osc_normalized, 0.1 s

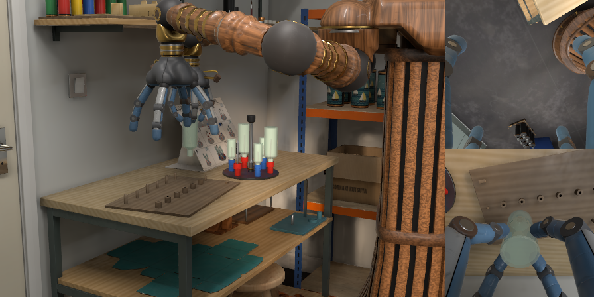R 646 -110 1085, 2 0 -100, 87 50 2, 50, tips 0 -35 178, 35 0 178, 0 35 178, -35 0 178. L 503 447 1135, 0 0 -100, 0 -100 0, 195, tips 0 110 179, 110 0 179, 0 -110 179, -110 0 179. Base. Camera -25 1847 1357, 27 -95 -18, -96 -27 0

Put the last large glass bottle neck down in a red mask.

[-0.064, -0.131, 0.038, 0.000, 0.000, 0.000, 0.64, 0.000, 0.000, 0.000, 0.000, 0.000, 0.000, 0.000, 0.000, 0.000, 0.000, 0.000, 0.000, 0.000, 0.000, 0.000, 0.000, 0.000, 0.000, -1.00, 0.000, 0.000, 0.000, 0.000, 0.000, 0.000, 0.000, 0.000, 0.000, 0.000, 0.000, 0.000, 0.000, 0.000, 0.000]
